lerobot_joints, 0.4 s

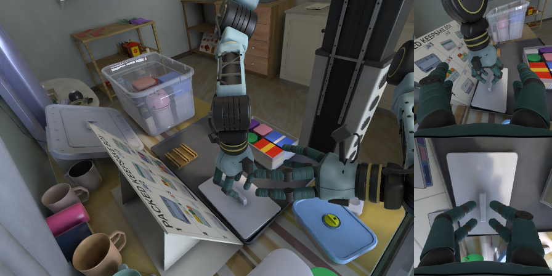R joints 41 -9 -60 46 31 -78 -131, 461 40 61, 0 0 -100, -100 2 0, 22, tips 19 -19 131, 19 19 131, -19 19 131, -19 -19 131. L joints -2 -8 25 91 -113 94 157, 431 132 177, 31 -91 -27, -93 -24 -28, 112, tips 19 66 131, 19 -66 131, -19 -66 131, -19 66 131. Torso joints 758. Base. Camera 688 308 513, -40 -66 -63, -79 60 -12
{"right_j1.pos": 40.7, "right_j2.pos": -9.2, "right_j3.pos": -60.2, "right_j4.pos": 46.1, "right_j5.pos": 31.2, "right_j6.pos": -78.0, "right_j7.pos": -130.5, "right_grip.pos": 19, "right_thumb_x.pos": 18.6, "right_thumb_y.pos": -18.8, "right_thumb_z.pos": 131.0, "right_index_x.pos": 18.6, "right_index_y.pos": 19.1, "right_index_z.pos": 131.0, "right_middle_x.pos": -18.6, "right_middle_y.pos": 18.5, "right_middle_z.pos": 130.7, "right_ring_x.pos": -18.6, "right_ring_y.pos": -18.6, "right_ring_z.pos": 131.0, "left_j1.pos": -2.1, "left_j2.pos": -8.4, "left_j3.pos": 25.0, "left_j4.pos": 91.1, "left_j5.pos": -113.2, "left_j6.pos": 94.5, "left_j7.pos": 157.3, "left_grip.pos": 100, "left_thumb_x.pos": 18.6, "left_thumb_y.pos": 66.1, "left_thumb_z.pos": 131.0, "left_index_x.pos": 18.6, "left_index_y.pos": -66.2, "left_index_z.pos": 131.0, "left_middle_x.pos": -18.6, "left_middle_y.pos": -66.2, "left_middle_z.pos": 131.0, "left_ring_x.pos": -18.6, "left_ring_y.pos": 66.1, "left_ring_z.pos": 131.0, "t1.pos": 758.0, "forward.pos": 0.0, "left.pos": 0.0, "turn_left.pos": 0.0}

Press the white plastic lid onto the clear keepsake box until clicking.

{"right_j1.pos": 40.9, "right_j2.pos": -12.4, "right_j3.pos": -60.6, "right_j4.pos": 37.2, "right_j5.pos": 30.7, "right_j6.pos": -71.7, "right_j7.pos": -132.4, "right_grip.pos": 20, "right_thumb_x.pos": 18.6, "right_thumb_y.pos": -19.0, "right_thumb_z.pos": 131.1, "right_index_x.pos": 18.6, "right_index_y.pos": 19.5, "right_index_z.pos": 130.8, "right_middle_x.pos": -18.6, "right_middle_y.pos": 18.9, "right_middle_z.pos": 130.8, "right_ring_x.pos": -18.6, "right_ring_y.pos": -19.0, "right_ring_z.pos": 131.1, "left_j1.pos": -2.1, "left_j2.pos": -8.4, "left_j3.pos": 25.0, "left_j4.pos": 91.1, "left_j5.pos": -113.2, "left_j6.pos": 94.5, "left_j7.pos": 157.3, "left_grip.pos": 100, "left_thumb_x.pos": 18.6, "left_thumb_y.pos": 66.1, "left_thumb_z.pos": 131.0, "left_index_x.pos": 18.6, "left_index_y.pos": -66.2, "left_index_z.pos": 131.0, "left_middle_x.pos": -18.6, "left_middle_y.pos": -66.2, "left_middle_z.pos": 131.0, "left_ring_x.pos": -18.6, "left_ring_y.pos": 66.2, "left_ring_z.pos": 131.0, "t1.pos": 758.0, "forward.pos": 0.0, "left.pos": 0.0, "turn_left.pos": 0.0}
